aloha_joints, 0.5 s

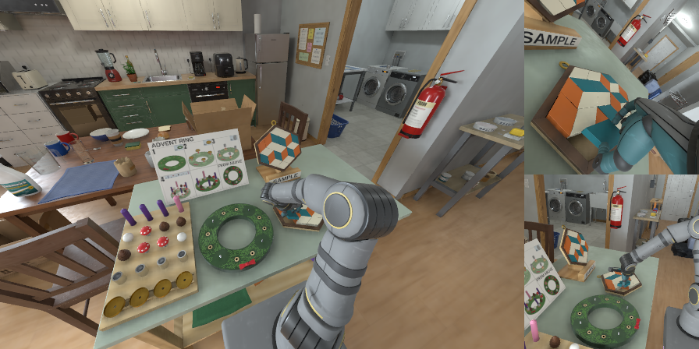R joints 65 21 60 124 -69 61 126, 406 -166 855, 4 -1 -100, 2 -100 2, 21, tips 14 16 91, 14 61 91, 6 37 55. Torso joints 466. Base. Camera 19 126 1450, 72 -29 -63, -38 -93 0
[1.142, 0.369, 1.049, 2.159, -1.206, 1.068, 2.202, 0.26, 0.014, 0.016, 0.091, 0.014, 0.061, 0.091, 0.006, 0.037, 0.055, 0.466, 0.000, 0.000, 0.000]

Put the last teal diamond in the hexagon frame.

[1.099, 0.399, 1.031, 2.161, -1.209, 1.096, 2.262, 0.08, 0.014, 0.018, 0.090, 0.015, 0.057, 0.090, 0.006, 0.037, 0.056, 0.466, 0.000, 0.000, 0.000]
